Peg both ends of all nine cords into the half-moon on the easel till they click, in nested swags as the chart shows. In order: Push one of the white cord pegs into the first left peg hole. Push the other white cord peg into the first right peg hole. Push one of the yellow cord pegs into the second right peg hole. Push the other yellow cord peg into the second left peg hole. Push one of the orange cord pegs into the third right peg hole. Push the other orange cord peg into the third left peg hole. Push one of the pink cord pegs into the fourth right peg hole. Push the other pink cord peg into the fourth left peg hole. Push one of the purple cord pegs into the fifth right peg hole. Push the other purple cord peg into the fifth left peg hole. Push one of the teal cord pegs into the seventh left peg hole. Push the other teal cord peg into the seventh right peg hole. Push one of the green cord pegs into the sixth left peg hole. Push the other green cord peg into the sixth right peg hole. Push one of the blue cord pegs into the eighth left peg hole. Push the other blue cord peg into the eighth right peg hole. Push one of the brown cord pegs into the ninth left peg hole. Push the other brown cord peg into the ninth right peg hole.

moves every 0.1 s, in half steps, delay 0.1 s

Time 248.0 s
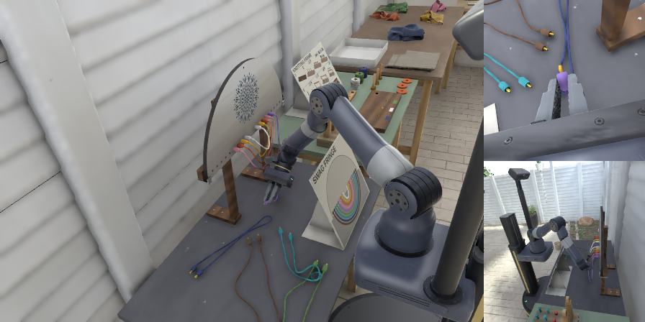C535 R498743523452567443424500565013e552636513

hold
hold
hold
hold
hold
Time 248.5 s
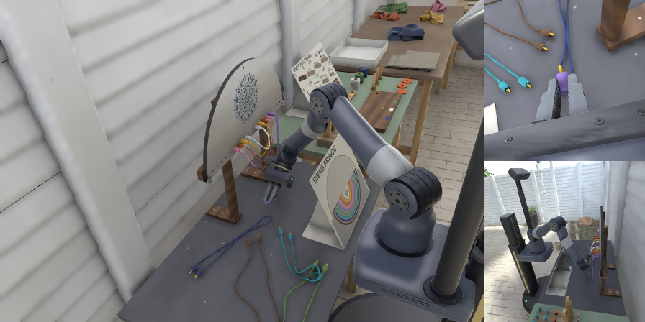C535 R498743523452567443424500565013e552636513

hold
hold
hold
R516484500502504496500
R531468501504510492500
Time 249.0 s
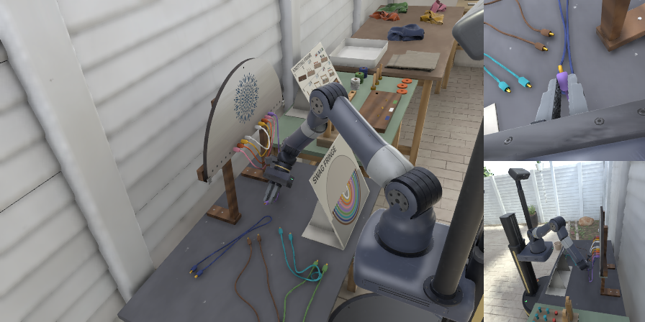C535 R498743523452567443424500565013e552636513

R541446500506516488500
R544428501505522483500
R541416503507526479500
R531410503507528479500
R524408504505530481500
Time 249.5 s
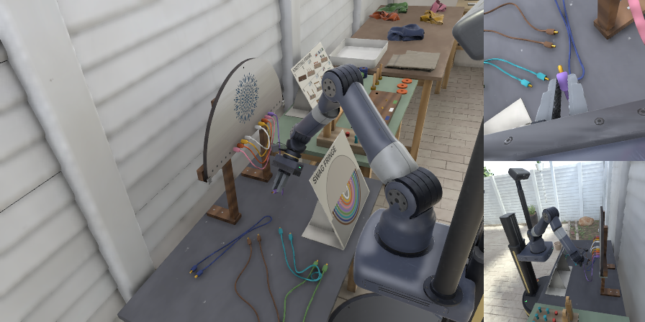C535 R508728524452575455437506577013e561617505

R521408504505532481500
R517410505506534482500
R515410503506534485500
R511412501504534486500
R507410499506534488500
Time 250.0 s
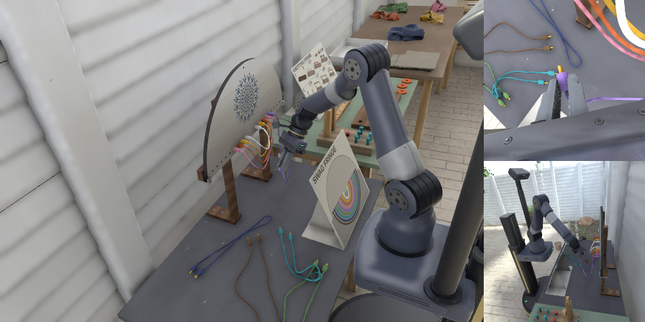C535 R513703525454585473465510593013e571597485

R502414493504534489500
R495416484502536490500
R478428469504536492500
R461440457505538493500
R443458451506538495500
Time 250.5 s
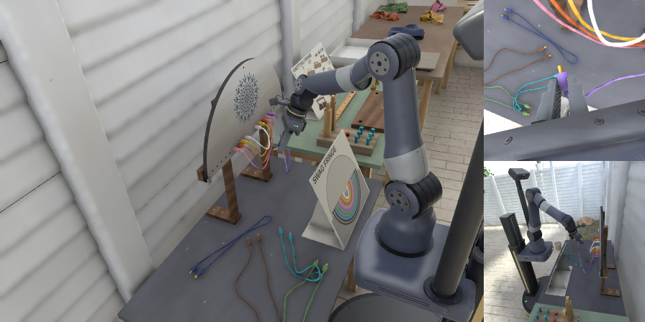C535 R512680521457590492499508600013e580587465

R430472451506538498500
R418488458506536501500
R408498466506536501500
R411510485506532501500
R420516500505528503500
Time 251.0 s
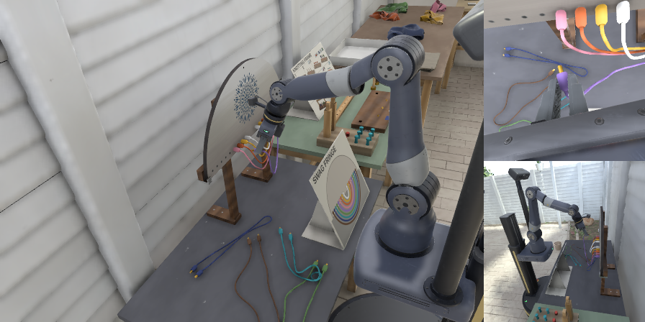C535 R492673509461591512533502594013e577586457

R445514511503520503500
R467510513503512503500
R483506511501508502500
R492504506
R498502504500502500500
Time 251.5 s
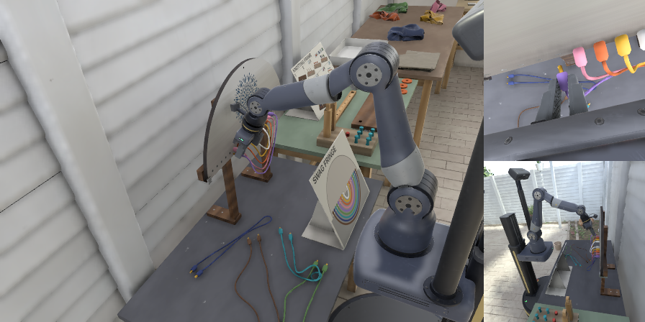C535 R477677511462590521549500587013e567589460

hold
hold
hold
hold
hold
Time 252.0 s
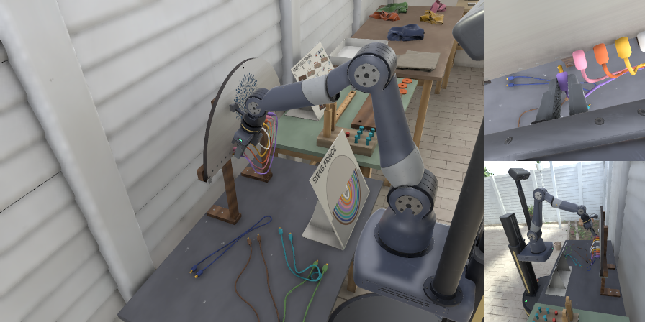C535 R477677512462590521549500587013e566590460

R498498501
R495498504
R494500505
R494500505
R494500505
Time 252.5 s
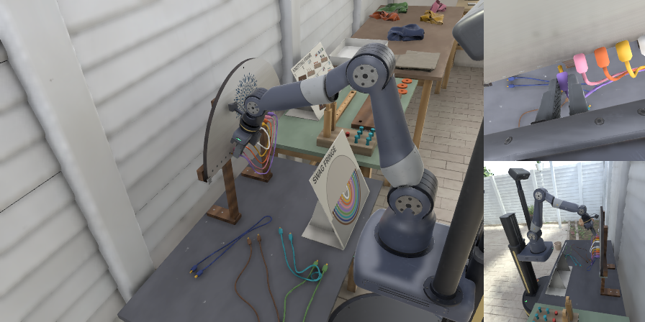C535 R476677512462590521549500587013e565590461

R495498504
R497498503
R497498503
R495498504501500502500
R494498505
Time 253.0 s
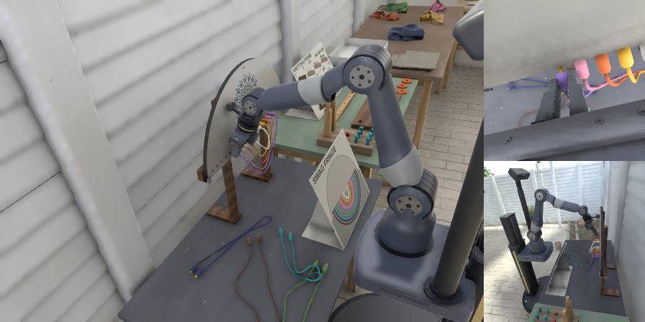C535 R474677513463590521549500587013e563591462

R491498505
R489498506
R488498507501500502500
R486498508
R485498510
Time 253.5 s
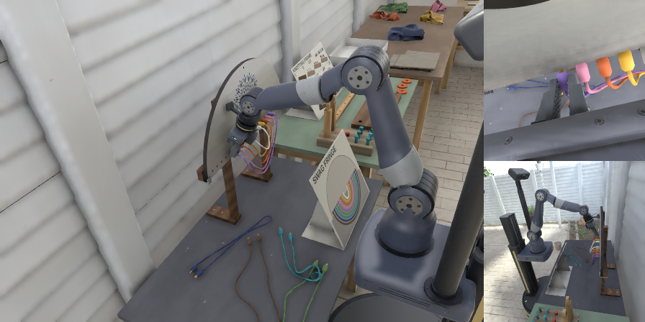C535 R473677514464591521550500587013e562592462

R485498510
R485498510
hold
R488498507
R491498505
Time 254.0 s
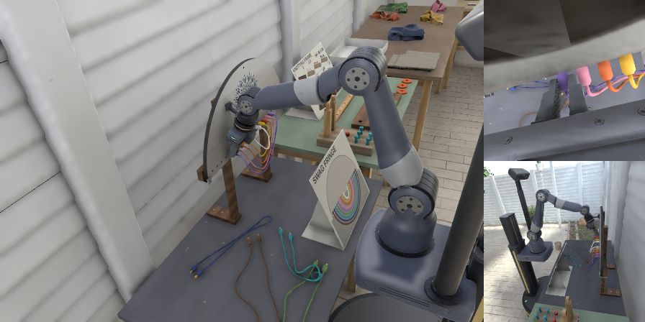C535 R472677514464591521549500587013e561592463

R497498503
R500498500
R504498499
hold
hold
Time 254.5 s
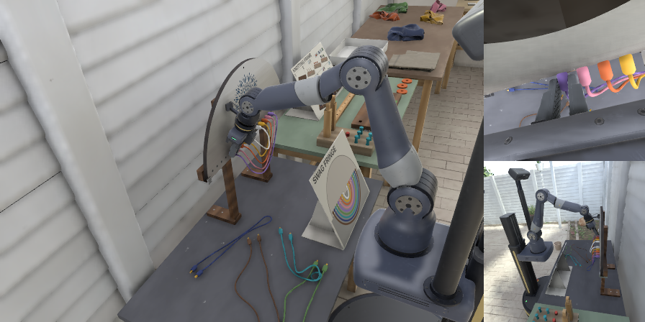C535 R472677514463590522550500587013e562592462

hold
R502498499500500500510
R502498499500500500506
hold
hold
R503498500
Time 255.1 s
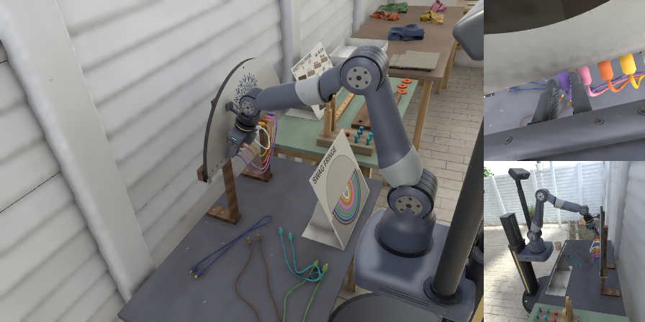C535 R472677514462590522550500587019e562592462

R506492498
R512486496
R526482487500506500500
R539484479500512500508
R556510468500522500500
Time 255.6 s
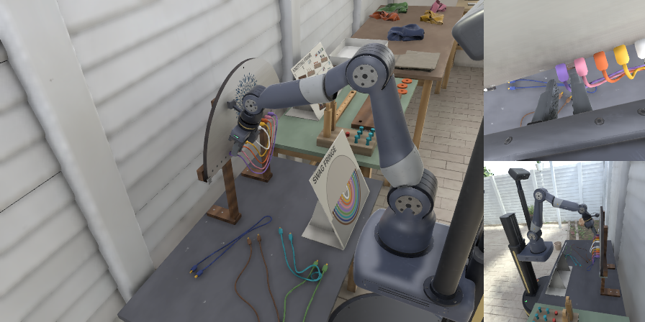C535 R476674512463590523552500585020e565590460

R570542459500530500500
R570562456502536499500
R566570460502538499500
R558574464503538500500
R553576467503538500500
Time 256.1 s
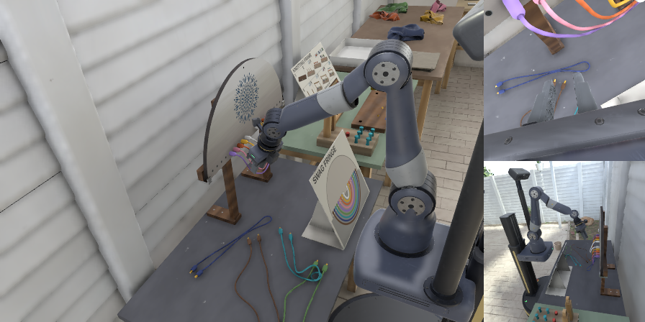C535 R493688501472590534576499566027e573587454

R546578468503538500500
R539578472503538500500
R536584474503540500500
R536584474503540500500
R534586472503538500500
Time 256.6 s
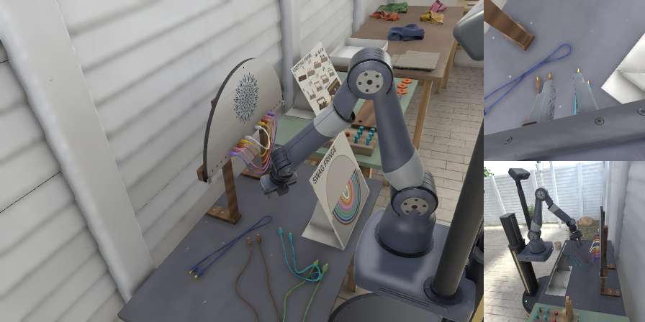C535 R504711493486589544594497535027e562590453

R536588471503538503500
R534592472504538505500
R534596475503538503500
R527588483503532503500
R519576492503526503500
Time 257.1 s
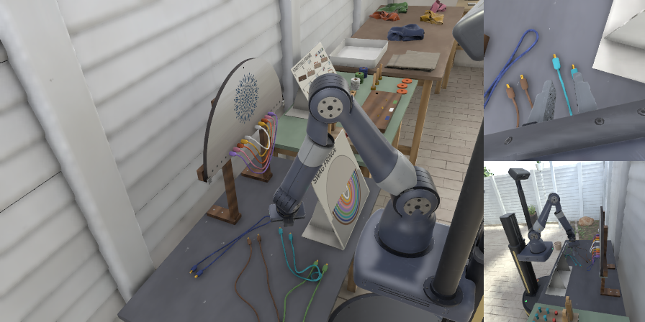C535 R513737485502587549600498500027e540603452

R511554501501518504500
R507536505500512503500
R504516505
R501504502
hold
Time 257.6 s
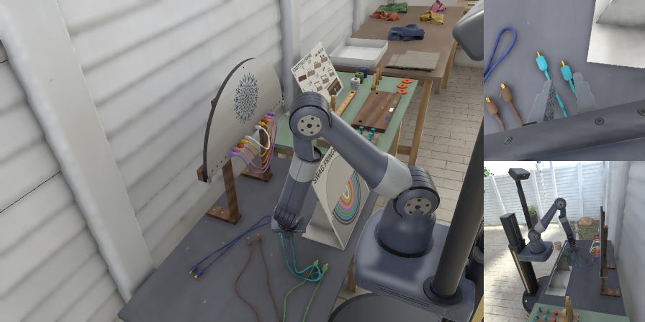C535 R515748485506587549599500488027e528614453

hold
R502512506500502500500
R504524512500506500500
R504534515500508500500
R504540515501508502500
R502536512
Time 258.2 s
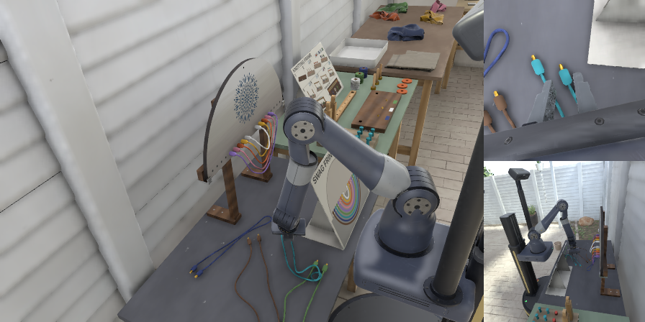C535 R516754488508587549599500484027e525618455

R502526509
R502514506
R503508503
hold
hold
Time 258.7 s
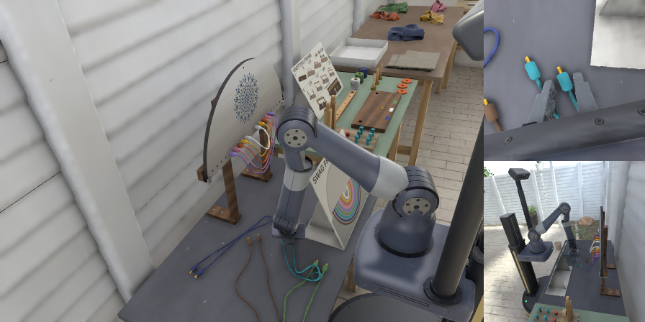C535 R516759489508586550598500483027e521625457

R503498500500500500473
hold
hold
hold
hold
hold
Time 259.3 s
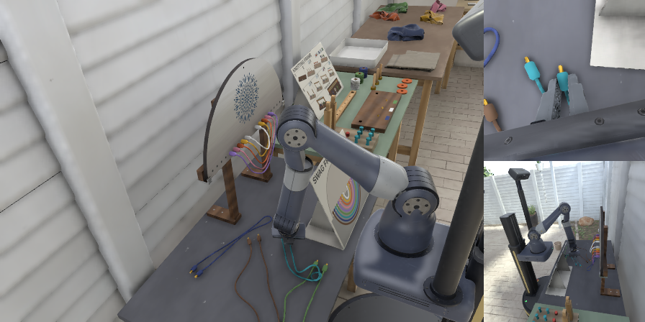C535 R516759489509586550598500482013e521625458

R500496500
R500484500
R501468502
R503448500
R503434500
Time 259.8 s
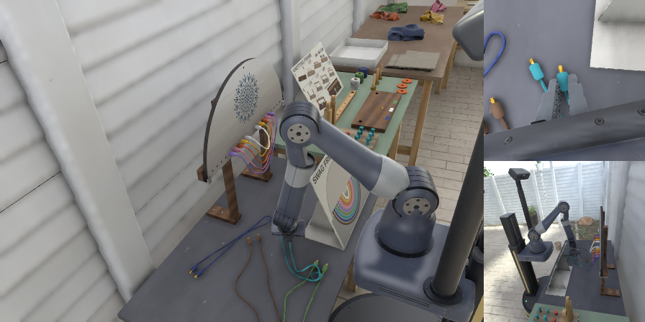C535 R516754489509586550598500483013e523621457

R503446500
R501468502
R501484502
hold
hold
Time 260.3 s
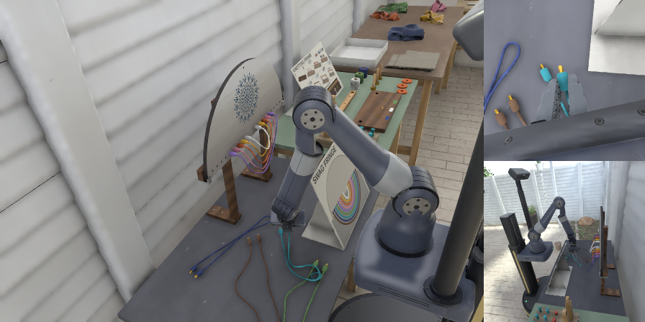C535 R516744489509586550598500482013e531611456

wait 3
R501500502
hold
R501500502
hold
hold
R491480502500494500500
R481458505500486497500
R471440508502476499500
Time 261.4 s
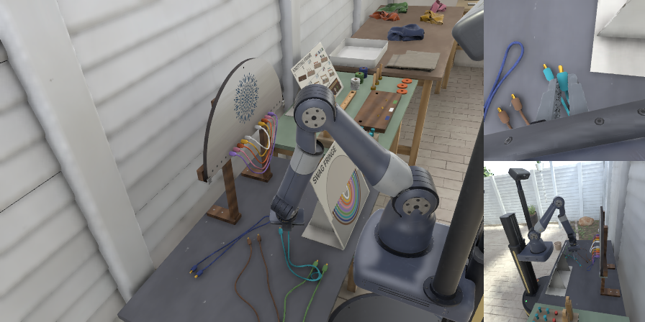C535 R514742490507586550599500486013e532610456

R463428509502470499500
R461420508502466499500
R461418508502464499500
R461420508501462502500
R461422506501462502500
